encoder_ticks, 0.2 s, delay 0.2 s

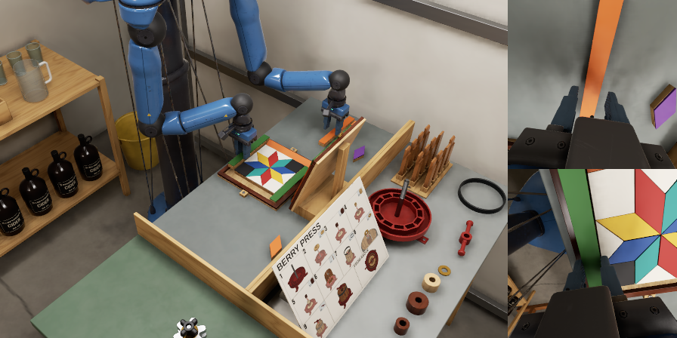R joints -43 -11 120 0 -109 -47, 285 -25 53, 0 0 -100, 100 0 0, 26. L joints 14 6 101 0 -108 74, 456 312 47, 0 0 -100, 100 -3 0, 43. Torso joints 744. Base. Camera 1226 -1112 1349, -46 56 -69, 77 64 0
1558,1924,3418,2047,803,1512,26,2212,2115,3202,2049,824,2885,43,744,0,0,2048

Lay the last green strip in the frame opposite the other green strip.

1562,1921,3395,2047,830,1509,0,2212,2108,3182,2046,857,2885,43,744,0,0,2048
